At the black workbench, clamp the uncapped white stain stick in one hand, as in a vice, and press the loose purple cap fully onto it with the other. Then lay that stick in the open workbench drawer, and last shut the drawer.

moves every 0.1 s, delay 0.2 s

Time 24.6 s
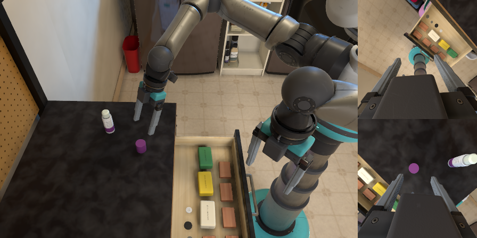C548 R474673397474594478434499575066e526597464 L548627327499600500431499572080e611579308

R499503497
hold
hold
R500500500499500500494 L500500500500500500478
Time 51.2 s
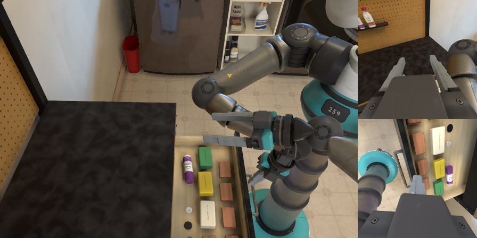C548 R563701364471595509410470530000e522633397 L519624358411531533535500594060e620616293

R510530489495503503500e516512485
R501536495e509517498
R495535499499500500500
R495527500
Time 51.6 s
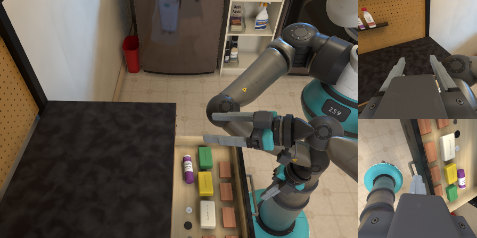C548 R571712358466594502414468539000e531636383 L519624358411531533535500594060e620615293

R496517501e500513508
R498508501
hold
hold
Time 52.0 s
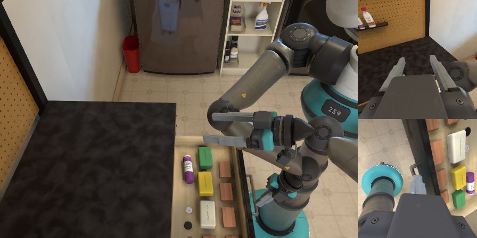C548 R569722358466594502414468539000e532642385 L519624358411531533535500594060e620616293

hold
R497500500
R494500500
R488499500
R482499500
